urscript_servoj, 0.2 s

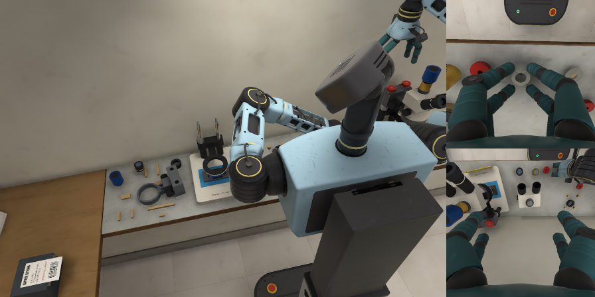R joints 147 62 -110 101 123 -115 -48, 381 -305 1290, 0 0 -100, 0 100 0, 101, tips 18 -59 131, 19 59 131, -19 59 131, -19 -59 131. L joints 92 -10 -117 96 89 -63 16, 295 -104 884, 0 0 -100, -1 100 0, 15, tips 19 16 131, 19 -16 131, -19 -16 131, -19 16 131. Torso joints 758. Base. Camera -395 339 1875, 68 -7 -73, -19 -98 -8
servoj([2.5655, 1.0734, -1.9199, 1.7585, 2.1391, -2.0087, -0.8403]) # right
rq_move(23) # right
set_thumb([0.018, -0.059, 0.131]) # right
set_index([0.019, 0.059, 0.131]) # right
set_middle([-0.019, 0.059, 0.131]) # right
set_ring([-0.019, -0.059, 0.131]) # right
servoj([1.6123, -0.1696, -2.0370, 1.6752, 1.5618, -1.0987, 0.2753]) # left
rq_move(221) # left
set_thumb([0.019, 0.016, 0.131]) # left
set_index([0.019, -0.016, 0.131]) # left
set_middle([-0.019, -0.016, 0.131]) # left
set_ring([-0.019, 0.016, 0.131]) # left
set_torso([0.758])
set_base([0.000, 0.000, 0.0000])

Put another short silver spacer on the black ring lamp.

set_thumb([0.018, -0.060, 0.131]) # right
set_index([0.019, 0.058, 0.131]) # right
set_ring([-0.019, -0.059, 0.132]) # right
servoj([1.5997, -0.1720, -2.0488, 1.6669, 1.5494, -1.0885, 0.2757]) # left
set_middle([-0.019, -0.017, 0.131]) # left
set_ring([-0.019, 0.017, 0.131]) # left
set_base([0.000, 0.000, 0.0002])
